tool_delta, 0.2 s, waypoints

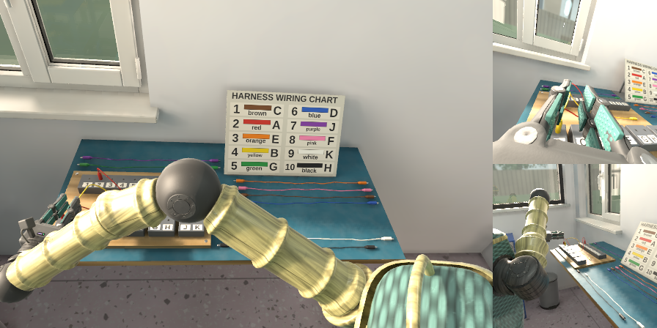R -403 787 612, 15 5 99, 99 5 -16, 24. Base. Camera 931, 7 69 72, 100 -10 0

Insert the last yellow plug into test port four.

R536524515475494506507
